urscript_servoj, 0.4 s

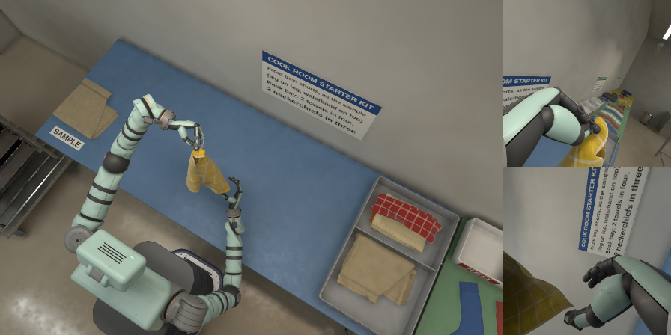R joints 20 17 -22 95 4 25 121, 521 -79 262, 15 75 64, 97 -22 4, 49, tips 13 9 105, 18 70 105, 3 70 105. L joints 105 30 -19 53 137 -93 74, 489 -34 672, -54 -77 -34, -80 59 -6, 0, tips 10 -40 101, 17 -33 102, 2 -44 108. Torso joints 287. Base. Camera 203 -425 1707, 28 19 -94, 51 -86 -2
servoj([0.3409, 0.2953, -0.3851, 1.6562, 0.0705, 0.4409, 2.1179]) # right
rq_move(101) # right
set_thumb([0.013, 0.009, 0.105]) # right
set_index([0.018, 0.070, 0.105]) # right
set_middle([0.003, 0.070, 0.105]) # right
servoj([1.8368, 0.5223, -0.3288, 0.9266, 2.3985, -1.6267, 1.2969]) # left
rq_move(255) # left
set_thumb([0.010, -0.040, 0.101]) # left
set_index([0.017, -0.033, 0.102]) # left
set_middle([0.002, -0.044, 0.108]) # left
set_torso([0.287])
set_base([0.000, 0.000, 0.0000])

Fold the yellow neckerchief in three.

set_thumb([0.013, 0.008, 0.105]) # right
set_middle([0.003, 0.069, 0.105]) # right
set_thumb([0.017, -0.065, 0.085]) # left
set_index([0.014, -0.017, 0.091]) # left
set_middle([0.005, -0.027, 0.098]) # left
set_base([0.000, 0.000, 0.0002])
